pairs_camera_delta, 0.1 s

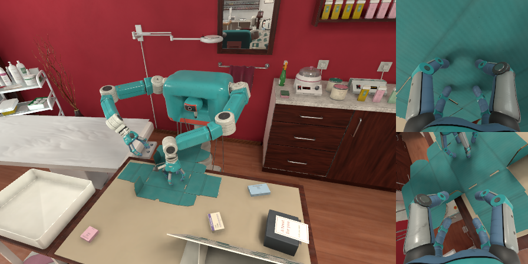R -307 103 1141, 63 73 26, -77 53 36, 66, tips 0 -40 123, 39 0 123, 0 40 123, -39 0 123. L -124 241 1075, 4 83 55, -96 -11 24, 66, tips 0 39 123, 39 0 124, 0 -40 123, -40 0 123. Base. Camera 817, -4 -83 -56

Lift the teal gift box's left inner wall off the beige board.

R: position x=-44 y=+18 z=-16 rotation rx=-6.8 ry=-14.1 rz=-2.0 grip=-1 thumb thumb_x=+0 thumb_y=+0 thumb_z=+0 index index_x=+0 index_y=+0 index_z=+0 middle middle_x=+0 middle_y=+0 middle_z=+0 ring ring_x=+0 ring_y=+0 ring_z=+0 | L: position x=+1 y=+5 z=+3 rotation rx=+0.0 ry=+0.0 rz=-0.1 grip=+1 thumb thumb_x=+0 thumb_y=+0 thumb_z=+0 index index_x=-1 index_y=+0 index_z=+0 middle middle_x=+0 middle_y=+0 middle_z=+0 ring ring_x=+1 ring_y=+0 ring_z=+0
